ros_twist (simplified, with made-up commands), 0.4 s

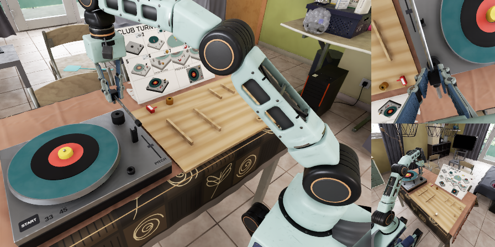R 635 161 186, 1 0 -100, 19 98 1, 25. Base. Camera 39 476 583, 52 -58 -63, -73 -69 2

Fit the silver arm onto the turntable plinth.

twist: {linear: {x: -0.008, y: 0.001, z: -0.030}, angular: {x: 0.00, y: 0.00, z: 0.01}}
gripper: {position: 0.001}
cmd_vel: {linear: {x: 0.000, y: 0.000}, angular: {z: 0.000}}
